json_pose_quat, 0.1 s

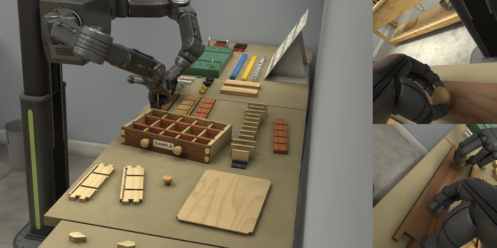R 380 -104 25, 1 -6 -100, 0 100 -6, 39, tips 13 14 104, 20 65 105, 5 66 105, -8 34 56, -18 33 50. L 383 64 38, 0 0 -100, 72 69 1, 19, tips 13 -24 104, 21 -56 105, 5 -55 105, -8 -36 47, -18 -35 43. Base. Camera 884 -1865 720, -20 91 -38, 97 23 4
{"right": {"position": [0.380, -0.104, 0.025], "rotation": [0.003, 0.000, 1.000, -0.031], "gripper": 0.039, "thumb": [0.013, 0.014, 0.104], "index": [0.020, 0.065, 0.105], "middle": [0.005, 0.066, 0.105], "ring": [-0.008, 0.034, 0.056], "little": [-0.018, 0.033, 0.050]}, "left": {"position": [0.383, 0.064, 0.038], "rotation": [0.001, 0.393, 0.920, 0.003], "gripper": 0.019, "thumb": [0.013, -0.024, 0.104], "index": [0.021, -0.056, 0.105], "middle": [0.005, -0.055, 0.105], "ring": [-0.008, -0.036, 0.047], "little": [-0.018, -0.035, 0.043]}, "base": [0.000, 0.000, 0.000]}

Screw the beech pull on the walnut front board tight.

{"right": {"position": [0.381, -0.106, 0.018], "rotation": [0.002, 0.001, 0.999, -0.040], "gripper": 0.040, "index": [0.020, 0.069, 0.105], "middle": [0.005, 0.063, 0.106], "ring": [-0.009, 0.034, 0.055]}, "left": {"rotation": [-0.002, 0.651, 0.759, 0.003], "gripper": 0.003, "thumb": [0.014, -0.044, 0.097], "index": [0.018, -0.042, 0.101], "middle": [0.005, -0.043, 0.100], "ring": [-0.009, -0.036, 0.047], "little": [-0.018, -0.034, 0.044]}}
